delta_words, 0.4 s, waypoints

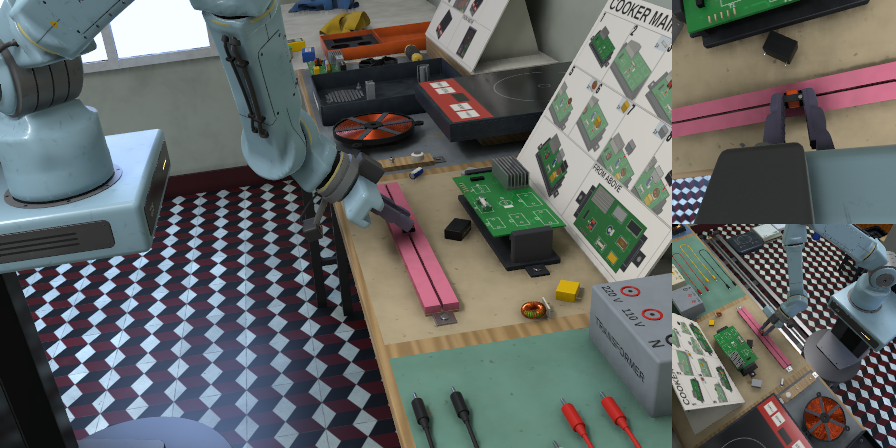R 44 428 862, 76 64 4, 8 -3 -100, 19. Camera 469, -5 45 89, 99 10 0

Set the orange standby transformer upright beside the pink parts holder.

R down 8 near 1 tipaway 0 close 19
